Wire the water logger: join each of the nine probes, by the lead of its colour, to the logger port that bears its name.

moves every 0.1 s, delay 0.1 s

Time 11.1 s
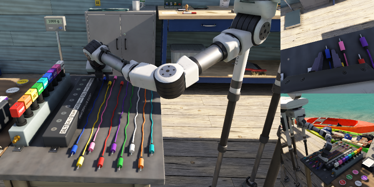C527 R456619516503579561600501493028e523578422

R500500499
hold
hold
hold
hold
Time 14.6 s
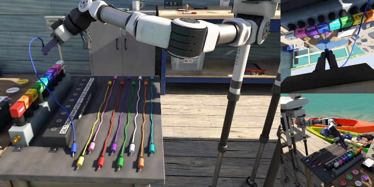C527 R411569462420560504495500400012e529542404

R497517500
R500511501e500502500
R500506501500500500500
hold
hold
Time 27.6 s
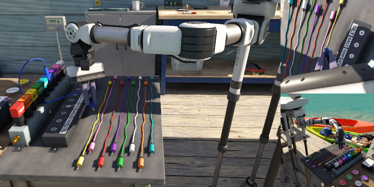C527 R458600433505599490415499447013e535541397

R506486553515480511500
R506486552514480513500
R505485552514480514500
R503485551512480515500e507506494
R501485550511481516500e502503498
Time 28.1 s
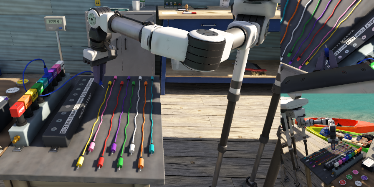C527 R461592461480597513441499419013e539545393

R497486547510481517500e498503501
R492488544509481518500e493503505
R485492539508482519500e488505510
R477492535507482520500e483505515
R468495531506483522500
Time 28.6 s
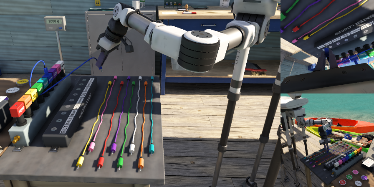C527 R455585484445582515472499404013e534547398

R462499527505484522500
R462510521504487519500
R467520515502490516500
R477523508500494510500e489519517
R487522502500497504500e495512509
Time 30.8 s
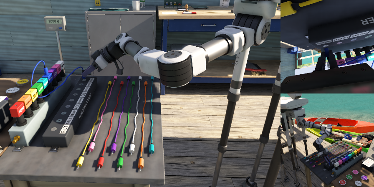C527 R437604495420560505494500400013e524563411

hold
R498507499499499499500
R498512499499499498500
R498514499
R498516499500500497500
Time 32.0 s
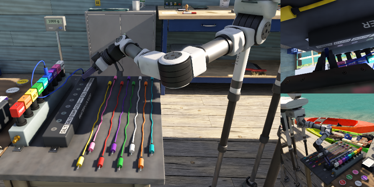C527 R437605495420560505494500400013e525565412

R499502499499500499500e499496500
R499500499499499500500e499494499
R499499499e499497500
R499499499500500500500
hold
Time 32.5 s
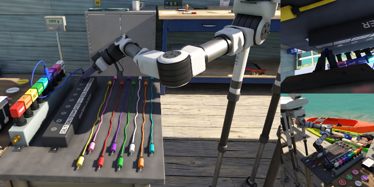C527 R437605495420560504495500400013e524564411

hold
R499499499500499501515
hold
R499499499499500500500
hold
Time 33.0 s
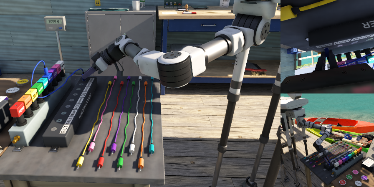C527 R437605495420560504495500400015e524564412

hold
hold
R502499500
R511492500
R522483499
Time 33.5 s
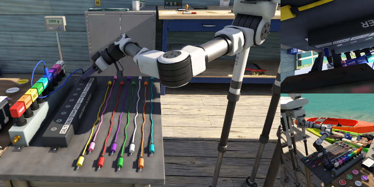C527 R439604495420560504494500400028e525563411

R535474498e509488485
R543470497500502498500e511480482
R542473494499509490500
R537480488497516483504
R528490477496519480500
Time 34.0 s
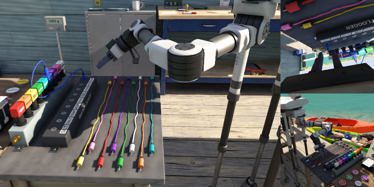C527 R459590492429570512482499402028e532553400

R519497467495520480500
R509503457494520480500
R504506450493520480500
R503507447492520481500
R502507446490520483500
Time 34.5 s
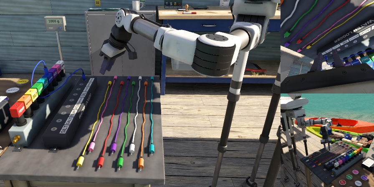C527 R464591468465591521448500415032e545546389

R502507445489520484500e504484498
R502507444487520484500e500481501
R501506443486520485500e496484504
R500506443485520487500e493487506
R498506443484519488500e492488507
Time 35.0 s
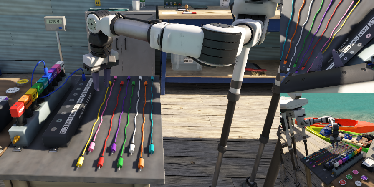C527 R464595437496600505420500440032e545538389

R498506443483519489500e491488508
R496507442482520491500e493488507
R494508442481520492500e495490506
R493508442481520494500e495491505
R491509443481519495500
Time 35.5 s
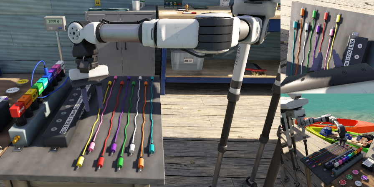C527 R462599406508595471404500472032e542533393

R489510443480519497500
R488511446480519498500
R488513455483516499500e500500500
R490515466488513500500
R494515481493508501500
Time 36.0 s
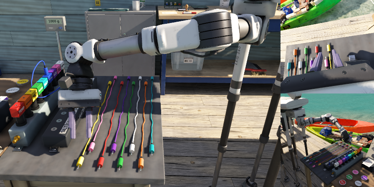C527 R456606380499582442400501502032e542533393

R498514493497503501500
R499508500
hold
hold
hold
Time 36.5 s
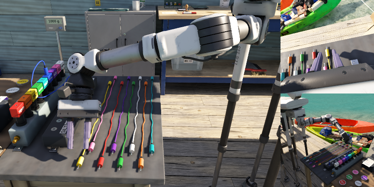C527 R456609378497580440400500505032e542535392

hold
R501509497499501500496
R502518495
R502521495
R501518497
R500514499
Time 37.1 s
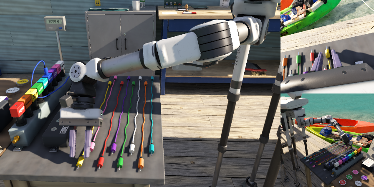C527 R457617377496580440400500506028e542540392

R500511500
R500506500e499500501
hold
hold
R500504500501500500473
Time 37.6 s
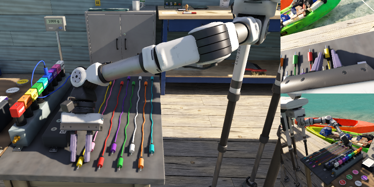C527 R457619377496579439400500506027e541540392

hold
hold
hold
hold
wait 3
R500492500
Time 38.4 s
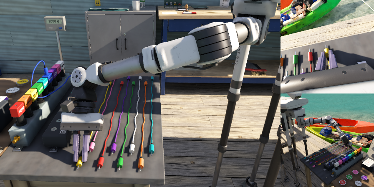C527 R457619377496579439400500506012e541540392

R500480501502499500500
R501471504508492500500
R503471509514485500500
R503472511517482501500e499492502
R502473513517481503500
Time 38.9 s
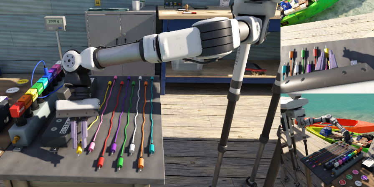C527 R457606380505589455401499488012e542536392

R502472514517481504500
R502473515517481505500
R501474516516480506500
R500475518515480507500
R500476520515481508500e511495493
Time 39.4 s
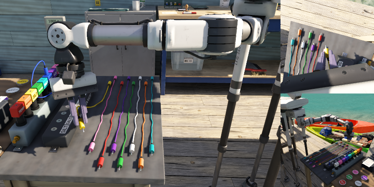C527 R458591388506599487412499452012e545534390

R500476520515481510500
R499475521514481511500
R498477521513481511500
R497477522512481512500
R495477522511481514500e524500488
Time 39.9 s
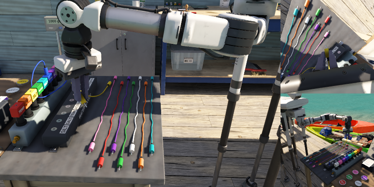C527 R457578399486598511435500424012e555534384

R491478523510481515500e521500490
R487478523510482516500e517502492
R479479523509482517500
R471480523507482517500
R461483524506483518500
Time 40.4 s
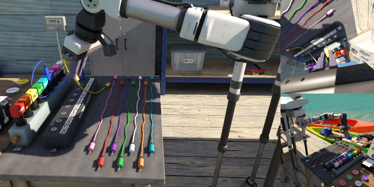C527 R448566412453587517465499406012e561534381

R451485524505485518500e482501508
R445488522504487517500e473501513
R444491521503489516500e470502516
R445499519502490516500e468506518
R448508516501490514500
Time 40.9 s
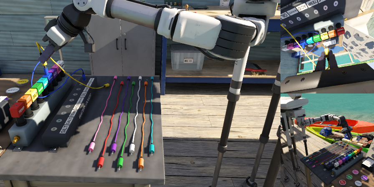C527 R420560424426567509488500401012e547535388

R462523511500493510500
R478533505500497505500
R490531500e494517503
R495523499e497511502
R498515499e498507501
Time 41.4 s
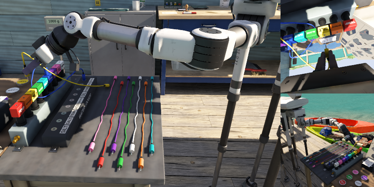C527 R409573427420560505494500400012e540544393

R499510500e498504499
R500504500
hold
hold
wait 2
R500505498500499500500
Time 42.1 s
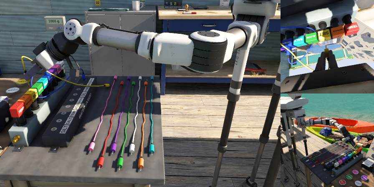C527 R408576427420560505494500400012e540545393

R500510496
R500510497
R500508499
R500507500
R500507500
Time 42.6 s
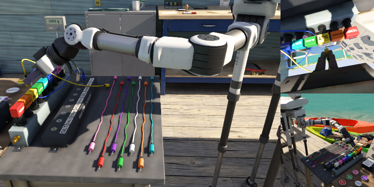C527 R408580426420560504495500400012e540548393

R500508500
R500508500
R499509500
hold
hold
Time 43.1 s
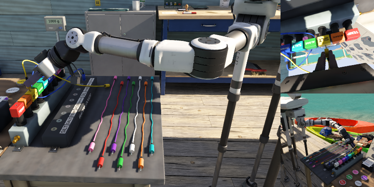C527 R408581426419559504495500400012e541549392

R499502500
R499497500
R499495501e499492500
hold
R501499501
hold
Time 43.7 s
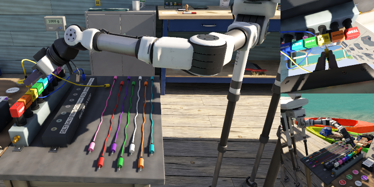C527 R408580427420560504495500400012e540547393

R500503500
R500505500
R500507500
R500507500
R500507500
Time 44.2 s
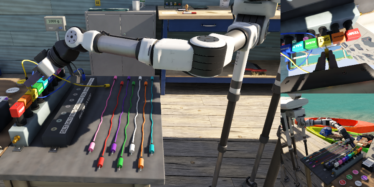C527 R409582427420560504495500400012e540549392

hold
hold
R499507499500500499500
R499511499499500498500
R499513499499500498500
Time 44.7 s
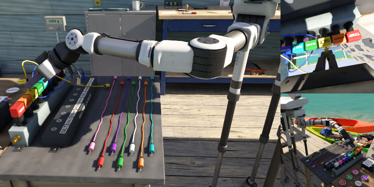C527 R409584427420560505494500400012e540550393

R499516499500500497500
R499516499
R499513499
hold
hold
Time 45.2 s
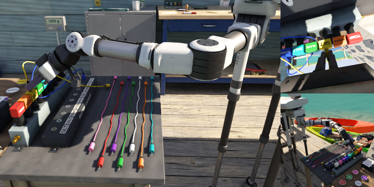C527 R409585427420560505494500400012e540551393

R499509499
R499504499500499498500
R499501499500499499500
R499498499500500500500
hold
hold
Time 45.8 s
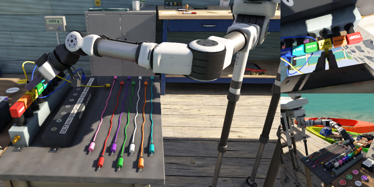C527 R409585427421561505494500400012e540550393

R499498499499500501516
hold
hold
hold
R502498500e501497499
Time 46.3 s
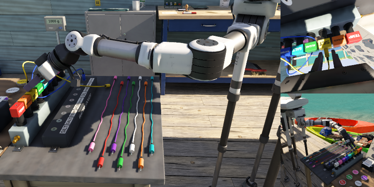C527 R408584427420560504494499400028e540550393

R511492500e509493493
R522484499e516489487
R535476499e526485482
R543468498
R548465498
